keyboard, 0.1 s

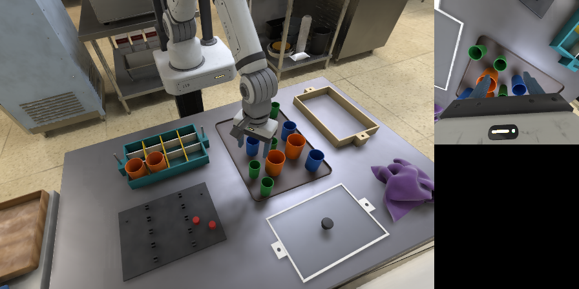R 72 526 424, 0 100 0, -84 0 55, 73. Base. Camera 649, -5 76 65, 100 7 0

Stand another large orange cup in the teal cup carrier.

> d19 f3
